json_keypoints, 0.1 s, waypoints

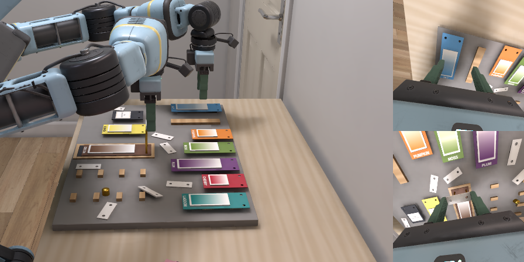R 507 62 899, 1 -1 -100, -3 -100 1, 55. L 656 273 892, 0 -2 -100, -4 -100 2, 65. Base. Camera 473 -1041 1410, 12 89 -44, 99 -12 3
{"right": {"points": [505.8, 63.8, 1019.4, 507.7, 99.9, 899.0, 505.4, 24.9, 899.9]}, "left": {"points": [656.5, 275.3, 1011.7, 654.8, 230.9, 892.4, 658.0, 315.9, 891.0]}, "base": [0.0, 0.0, 0.000]}

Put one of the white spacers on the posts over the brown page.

{"right": {"points": [505.1, 62.1, 1018.9, 507.1, 93.5, 898.6, 505.1, 28.3, 899.3]}, "left": {"points": [679.4, 298.3, 988.7, 678.0, 255.2, 868.9, 681.7, 340.2, 868.5]}, "base": [0.5, -0.2, 0.000]}
